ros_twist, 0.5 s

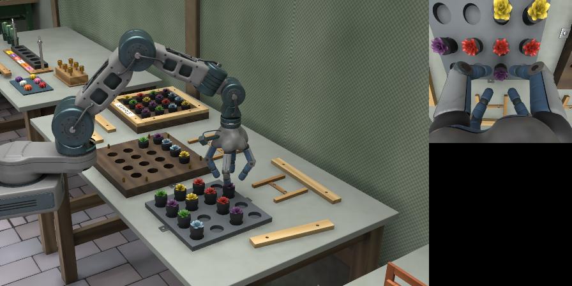R 650 -130 88, 0 0 -100, 50 87 0, 55, tips 0 -37 158, 37 0 158, 0 37 158, -37 0 157. Base. Camera 87 -1547 894, 31 85 -42, 94 -34 1

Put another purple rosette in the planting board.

twist: {linear: {x: 0.000, y: 0.000, z: -0.087}, angular: {x: 0.00, y: 0.00, z: 0.00}}
gripper: {position: 0.036}
thumb: {thumb_x: 0.000, thumb_y: 0.015, thumb_z: 0.000}
index: {index_x: -0.018, index_y: 0.000, index_z: 0.000}
middle: {middle_x: 0.000, middle_y: -0.015, middle_z: 0.000}
ring: {ring_x: 0.012, ring_y: 0.000, ring_z: 0.000}
cmd_vel: {linear: {x: 0.000, y: 0.000}, angular: {z: 0.000}}
